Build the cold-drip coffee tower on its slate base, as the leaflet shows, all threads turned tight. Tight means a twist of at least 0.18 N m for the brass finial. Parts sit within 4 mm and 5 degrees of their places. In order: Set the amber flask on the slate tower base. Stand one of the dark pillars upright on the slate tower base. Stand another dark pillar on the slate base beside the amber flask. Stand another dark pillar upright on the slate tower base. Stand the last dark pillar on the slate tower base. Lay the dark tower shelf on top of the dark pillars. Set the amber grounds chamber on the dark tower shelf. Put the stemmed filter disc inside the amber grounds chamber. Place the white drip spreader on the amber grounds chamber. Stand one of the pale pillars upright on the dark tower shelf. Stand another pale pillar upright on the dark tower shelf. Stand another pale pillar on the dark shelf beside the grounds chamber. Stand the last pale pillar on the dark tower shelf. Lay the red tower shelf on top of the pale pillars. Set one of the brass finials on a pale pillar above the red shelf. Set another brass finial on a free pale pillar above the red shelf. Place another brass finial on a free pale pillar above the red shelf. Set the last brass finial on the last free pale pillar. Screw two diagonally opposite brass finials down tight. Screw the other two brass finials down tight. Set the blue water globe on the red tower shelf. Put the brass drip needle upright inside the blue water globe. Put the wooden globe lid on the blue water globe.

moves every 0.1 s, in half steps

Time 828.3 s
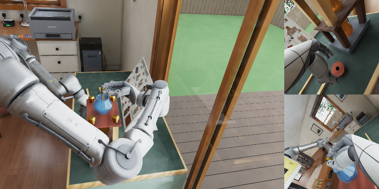C535 R471623432402502479480504598008t516538635i526562635m507563635r489547560e491614338 L445700470500600500404500527072t511493634i525405635m507405635r489456571e344619508

Rt500518494
R497498500t500518494
Rt500518494m499493497
R497502500500500497500t500518494
R497506500t500518494
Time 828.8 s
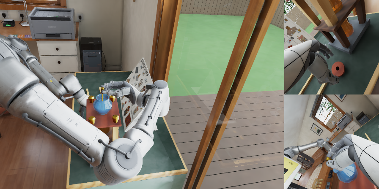C535 R471623432402503479480504598008t516538635i526562635m506563635r489547560e491614338 L445700470500600500404500527072t511493634i525405635m507405635r489456571e344619508

R497508500t500518494
R497510500t500518494
R496510501t500518494
R496510501t500518494
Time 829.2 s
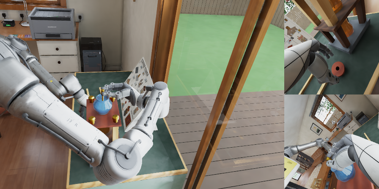C535 R471626432402504479480504598008t516538635i526562635m506563635r489547560e491615339 L445700470500600500404500527072t511493634i525405635m507405635r489456571e344619508

Rt500518494
R496500498t500518494
Rt500518494
Rt500518494
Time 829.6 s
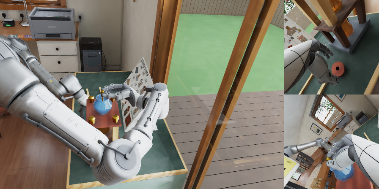C535 R471627432402504479480504598008t516538635i526562635m506563635r489547560e490616339 L445700470500600500404500527072t511493634i525405635m507405635r489456571e344619508

Rt500518494
Rt500514495i498492497m500495497 L497500500t500498500i500502500m500501500
R497498500t500506498i499497499m500498499 L497514500t501495500i500505500m500505500
Rt500499500i500501500m500501500 L497530500t501495500i500506500
L497538500t501495500i500505500m500505500
